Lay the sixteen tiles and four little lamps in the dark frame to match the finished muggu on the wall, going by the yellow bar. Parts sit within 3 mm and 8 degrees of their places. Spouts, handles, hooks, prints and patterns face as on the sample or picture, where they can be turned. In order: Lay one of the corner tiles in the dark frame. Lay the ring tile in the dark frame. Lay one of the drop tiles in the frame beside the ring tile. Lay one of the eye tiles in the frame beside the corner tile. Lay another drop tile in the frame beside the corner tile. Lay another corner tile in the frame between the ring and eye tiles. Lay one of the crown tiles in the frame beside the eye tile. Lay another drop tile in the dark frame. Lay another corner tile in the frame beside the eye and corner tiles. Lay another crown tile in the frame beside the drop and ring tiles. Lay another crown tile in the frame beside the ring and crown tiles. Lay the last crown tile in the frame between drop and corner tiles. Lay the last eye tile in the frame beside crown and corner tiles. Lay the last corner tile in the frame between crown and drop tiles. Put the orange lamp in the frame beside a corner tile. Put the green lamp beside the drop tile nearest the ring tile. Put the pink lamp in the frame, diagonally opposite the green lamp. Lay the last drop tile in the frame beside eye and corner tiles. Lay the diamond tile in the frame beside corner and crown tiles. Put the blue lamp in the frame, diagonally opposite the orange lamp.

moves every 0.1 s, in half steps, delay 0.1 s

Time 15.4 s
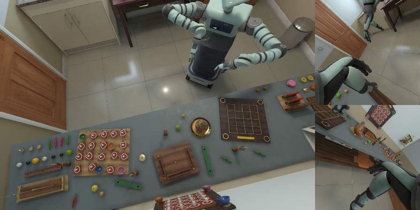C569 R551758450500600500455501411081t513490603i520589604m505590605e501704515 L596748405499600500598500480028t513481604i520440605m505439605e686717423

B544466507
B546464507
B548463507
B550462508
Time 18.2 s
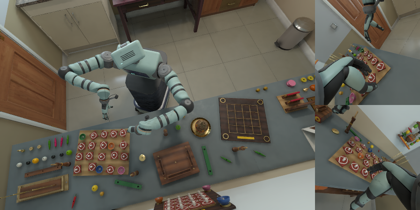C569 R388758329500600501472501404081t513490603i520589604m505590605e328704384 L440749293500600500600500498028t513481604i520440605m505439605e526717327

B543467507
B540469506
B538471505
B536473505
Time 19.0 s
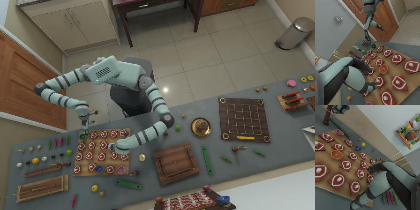C569 R360758303500600501475501403081t513490603i520589604m505590605e298704356 L413749269500600500600500501028t513481604i520440605m505439605e498717306

B522483503
B519485503
B516488503
B513491502
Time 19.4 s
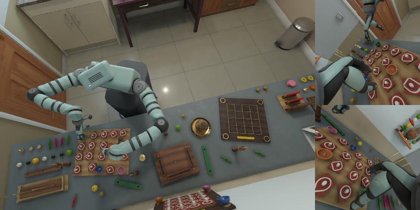C569 R352758296500600501476501403081t513490603i520589604m505590605e290704348 L406749263500600500600500502028t513481604i520440605m505439605e490717300

B509493501
B506495501
B503497500
hold
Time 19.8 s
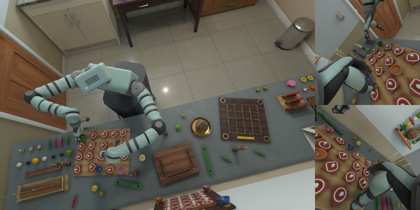C569 R350758294500600501476501403081t513490603i520589604m505590605e287704346 L403748260500600500600500502028t513481604i520440605m505439605e487717298

hold
hold
hold
hold
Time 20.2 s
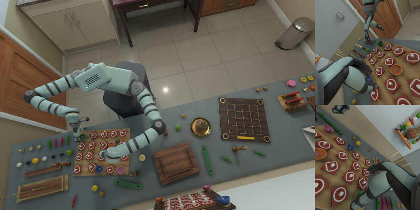C569 R350758294500600500476501403081t513490603i520589604m505590605e287704346 L403748260500600500600500502028t513481604i520440605m505439605e487717298

hold
hold
R501504504t500502501i500495501m500497500 L482508503
R501512504t500508501i500489501m500492500 L462522502
R501520506t500512501i500486501m500488500 L439534499
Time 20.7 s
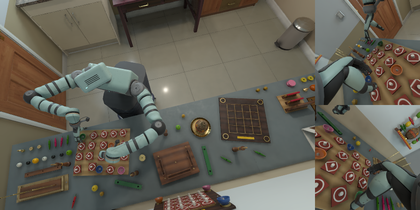C569 R350759294500600500476500403081t513490604i520586605m505588605e287705345 L401750260500600500600500502028t513481604i520440605m505439605e484718296

R503526506500502500500t500512501i500488500m500488500 L425544499500502500500
R503534508i500489500m500488500 L419548500
R503538510t500506499i500489500m500488500 L417550498
R503542510498502500500t500503498i500489500m500488500 L415550499498502500500
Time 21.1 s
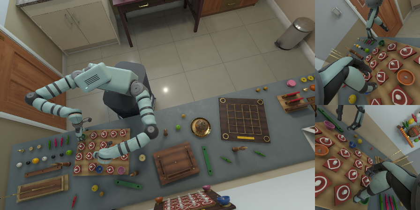C569 R351767295500600501475501403055t513504606i520570606m505573605e287708343 L384761260500600500600500501028t513481604i520440605m505439605e470724291

R503544510t500507499i500495500m500489500 L415550501
R503540510500502500500t500510500i500495500m500495500 L415550501e416528490
R505534509t500511500m500496500 L417550498e412528495
R505530507t500502500i500496500 L421548500e413532501
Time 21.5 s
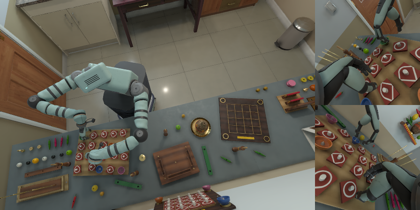C569 R351776297500600500474500403037t513512605i520562606m505562605e288714340 L365772259500600500600500500028t513481604i520440605m505439605e452730289

R503524506t500505499i500496499m500495499 L427544499498502500500e416534506
R503516506t500503500i500500499m500499500 L443534500e429528511
R503512506500502500500t500504500i500499500m500499500 L460524502e449520510
R503504504t500501500i500502500m500502500 L480510503
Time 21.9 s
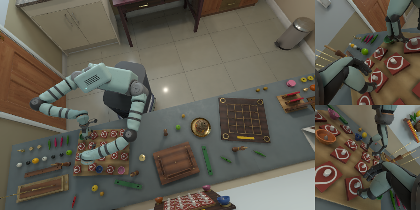C569 R352782297500600500474500404029t513517604i520558605m505559605e289717339 L351781258501600500600499499028t513481604i520440605m505439605e438735290

Rt500501500
Rm500501500
hold
L502496502
